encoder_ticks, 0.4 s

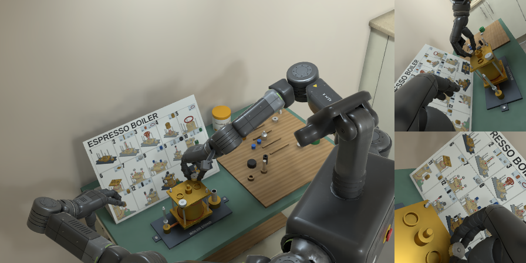R joints 93 39 -104 112 47 -66 80, 506 -110 152, 3 1 -100, 99 10 4, 15, tips 13 31 124, 24 60 125, 6 63 125, -10 43 56, -22 42 51. L joints 78 22 -45 31 103 -99 -87, 596 195 208, -4 -28 -96, 10 95 -28, 96, tips 15 12 123, 21 -106 124, 4 -106 125, -13 -107 122, -28 -104 102. Torso joints 290. Base. Camera -147 727 1281, 45 -60 -66, -83 -56 -6
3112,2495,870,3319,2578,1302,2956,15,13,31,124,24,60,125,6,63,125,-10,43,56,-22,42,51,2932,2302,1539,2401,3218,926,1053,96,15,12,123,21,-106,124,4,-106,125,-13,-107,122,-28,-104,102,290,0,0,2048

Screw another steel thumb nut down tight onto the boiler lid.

3134,2531,849,3305,2640,1432,2772,21,13,28,124,24,64,126,6,65,125,-10,43,56,-21,41,52,2933,2303,1540,2404,3218,926,1056,96,15,12,123,21,-106,124,4,-106,125,-13,-107,122,-28,-104,102,289,0,0,2048
